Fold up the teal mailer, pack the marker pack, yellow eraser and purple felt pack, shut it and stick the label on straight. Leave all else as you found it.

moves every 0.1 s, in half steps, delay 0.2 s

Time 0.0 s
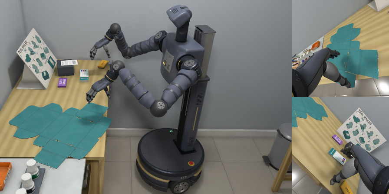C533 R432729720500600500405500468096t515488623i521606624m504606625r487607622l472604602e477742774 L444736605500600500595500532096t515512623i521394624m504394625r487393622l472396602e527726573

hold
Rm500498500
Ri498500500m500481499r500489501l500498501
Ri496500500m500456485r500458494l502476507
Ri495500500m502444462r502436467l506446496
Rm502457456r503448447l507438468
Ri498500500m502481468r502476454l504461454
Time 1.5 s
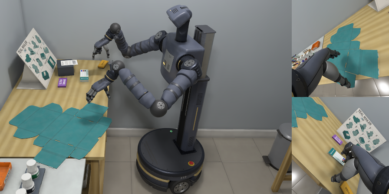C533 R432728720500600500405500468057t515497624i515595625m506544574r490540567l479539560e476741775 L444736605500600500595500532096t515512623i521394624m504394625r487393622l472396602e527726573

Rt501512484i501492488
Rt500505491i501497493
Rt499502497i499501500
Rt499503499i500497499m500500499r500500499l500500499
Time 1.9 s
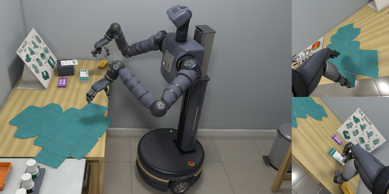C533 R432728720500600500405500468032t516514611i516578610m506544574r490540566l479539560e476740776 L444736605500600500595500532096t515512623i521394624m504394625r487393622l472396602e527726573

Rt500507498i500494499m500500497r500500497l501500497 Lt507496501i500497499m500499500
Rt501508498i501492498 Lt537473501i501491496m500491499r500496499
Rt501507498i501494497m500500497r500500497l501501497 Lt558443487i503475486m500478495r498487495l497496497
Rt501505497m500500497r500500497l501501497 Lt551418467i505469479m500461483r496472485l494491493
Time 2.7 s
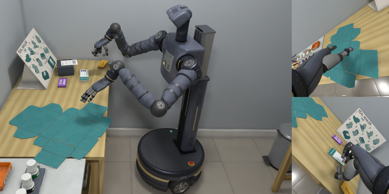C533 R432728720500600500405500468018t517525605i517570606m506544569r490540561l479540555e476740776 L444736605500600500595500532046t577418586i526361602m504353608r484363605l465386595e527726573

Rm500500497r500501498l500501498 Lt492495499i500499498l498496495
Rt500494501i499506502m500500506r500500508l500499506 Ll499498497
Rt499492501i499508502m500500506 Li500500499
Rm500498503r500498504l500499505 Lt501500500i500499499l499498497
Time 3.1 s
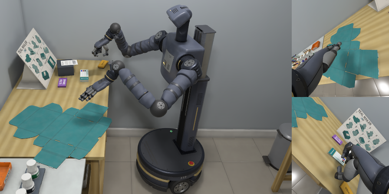C533 R432728720500600500405500468018t516524606i517570606m506544565r490541558l479540552e476740776 L444736605500600500595500532030t558397575i526359600m505346602r482355598l461378587e527726573

Rm500500505r499501507l501501506 Lt501500499i500499499
Rm500502507r499501507l500501506
Rm499502507r498501507l499500506 Lt501500499i500498498
Rm499502507r499502507l499501506 Lt499499500i501498497
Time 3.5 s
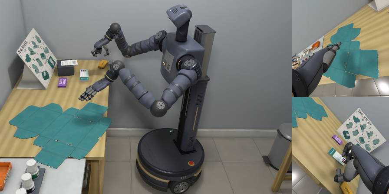C533 R432728720500600500405500468029t515517607i516578608m506543573r490540568l479539561e476740776 L444736605500600500595500532029t557397575i526359600m505346602r482355598l460379588e527726573

Rm499503507r499502507l499501506 Li500499498
Rm500503507r500503507l499502506
Rm500504507r500503507l499502506 Li500499499
Ri500499500m500504507r500504507l499503506 Li500499499
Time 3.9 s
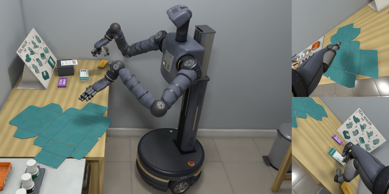C533 R432728720500600500405500468031t515517607i516578608m505546582r488542577l478540569e476740776 L444736605500600500595500532028t556396574i526359601m505346602r482355598l460379587e527726573

Rm500505507r500504507l500503506
Rm500505507r500505507l500504506 Li500499498
Rm500506507r500505507l500504506 Li501498497
Rm500506507r499506507l500505506
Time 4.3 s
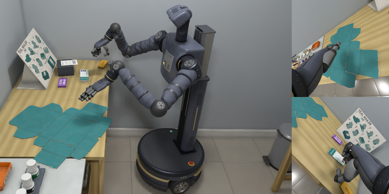C533 R432728720500600500405500468033t515517607i516578608m505550591r489546586l477543576e476740776 L444736605500600500595500532028t556396574i526359600m505346602r482355598l460379587e527726573

R500498500m500506506r499506506l500505505 L500498500
R500492500m500507506r500507506l500506505e500492500 L500492500i500499499e500492500
R500480500m500507506r500507506l499506505e500480500 L500480500e500482500
R502468501m500508506r500507505l499506505e500468500 L502468501e500470500
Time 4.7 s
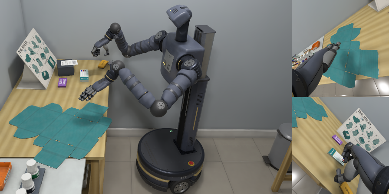C533 R432728720500600500405500468036t515517607i517579608m505556598r488553594l477549584e476740776 L444736605500600500595500532029t556396574i527357597m505346602r482355598l460379587e527726573

R502460501m500508505r500508505l499507504e500460500 L502460501e500460500
R500450500m500509505r500508505l499507504e497454498 L500450500e498454499
R500448500m500509505r500509504l499507504e495452497 L501448498e497452501
R501450498m500509504r499509504l499508503e497454498 L500450500e497454501
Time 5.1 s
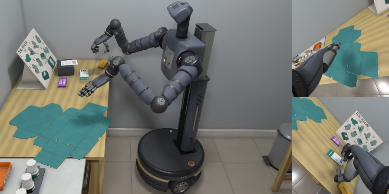C533 R432720720500600500405500468040t515517607i517579608m505565605r488563601l475557589e476734776 L444728605500600500595500532030t556396574i527356597m505346602r482355598l460379587e527720573

R501456498m500510504r499509504l499508503e500456500 L500454500e500456500
R500458500m501510504r499510503l499508502e502456501 L500458500e500456500
R502456501m501510503r500510503l499508502e499456502 L500456500e500456500
R502458501m501511503r500510502l499509502e500458500 L500458500e500458500
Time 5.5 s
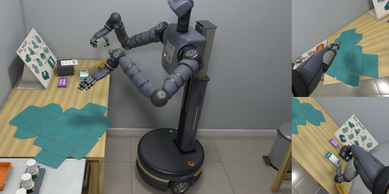C533 R432710720500600500405500468046t515517607i517578608m504575611r487574607l474567594e475724775 L444718605500600500595500532030t556396574i527356597m505346602r482355598l460379587e526710573

R500458500m501511502r499511501l499509501e500458500 L500458500e500458500
R500458500m501511501r499511501l498509501e500458500 L500458500e500458500
R500458500m500511501r499511500l498509500e500458500 L500458500e500460500
R500460500m500512500r499511500l498509500e502460501 L502460501e500460500
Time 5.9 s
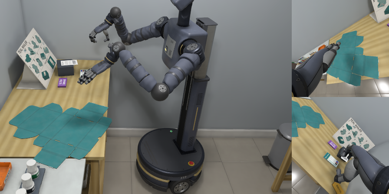C533 R432700720500600500405500468052t515517607i517578608m504589614r487587609l473578596e475715775 L444709605500600500595500532030t556396574i527356597m505346602r482355598l460379587e526700573

R500460500m500512500r499511499l498509499e500460500 L502460501e501460498
R500462500m500512499r499510499l498509498e502462501 L501462498e501462498
R500462500m500511499r500508499l498508498e502460501 L501462498e500462500
R500460500m500509499r500506500l499506499e500460500 L500460500e500460500
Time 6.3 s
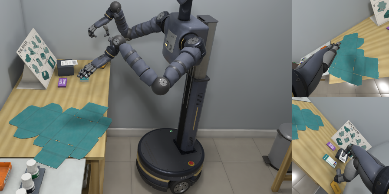C533 R432692720500600500405500468059t515517607i516578608m504604615r485601609l470589596e475706775 L444700605500600500595500532030t556396574i527356597m505346602r482355598l460379587e526692573

R502462501m500507500r500504501l499504500e502462501 L500462500e500460500
R500472500m500505500r500504501l500503500e508468503 L500472500e503466499
R500484500m500504500r500504501l500503500e508480503 L500484500e504478501
Rm500504500r500504500l500503500
